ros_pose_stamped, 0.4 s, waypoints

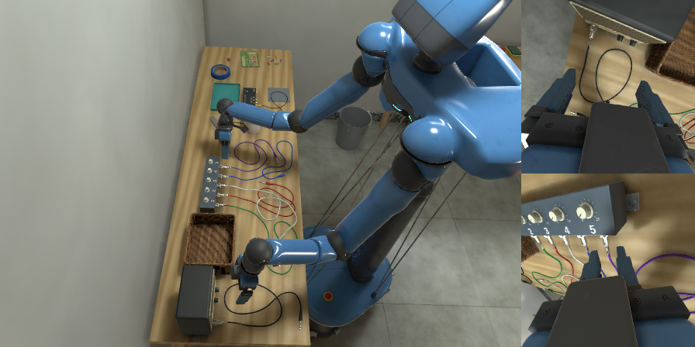R 572 -323 83, 4 40 -91, -9 -91 -41, 27. L 551 338 208, 24 1 -97, 5 -100 0, 94. Base. Camera 585 805 1373, -10 -61 -78, -99 10 5
right_pose: {position: {x: 0.5725, y: -0.3230, z: 0.0833}, orientation: {x: -0.977, y: 0.050, z: -0.010, w: 0.207}}
right_gripper: {position: 0.0267}
left_pose: {position: {x: 0.5512, y: 0.3383, z: 0.2084}, orientation: {x: -0.992, y: -0.026, z: -0.120, w: 0.004}}
left_gripper: {position: 0.0940}
base: {forward: 0.0000, left: 0.0000, turn_left: 0.000}

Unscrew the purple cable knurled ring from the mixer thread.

right_pose: {position: {x: 0.5830, y: -0.2987, z: 0.0313}, orientation: {x: -0.970, y: 0.052, z: -0.012, w: 0.238}}
left_pose: {position: {x: 0.5512, y: 0.3382, z: 0.2077}, orientation: {x: -0.993, y: -0.026, z: -0.119, w: 0.004}}
base: {forward: -0.0001, left: -0.0002, turn_left: 0.000}
